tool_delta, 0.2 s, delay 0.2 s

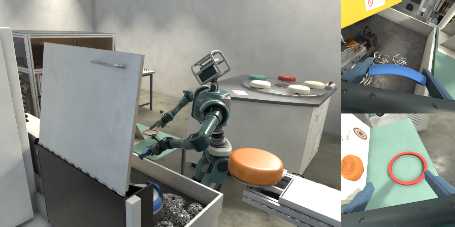R -108 851 2158, -59 64 50, 65 -1 76, 110. L -145 785 1533, -79 50 35, 39 -4 92, 107. Base. Camera 1747, 1 32 95, 100 -3 0

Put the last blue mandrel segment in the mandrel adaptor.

R500500500500500500500 L496412463493505507490 B500500500
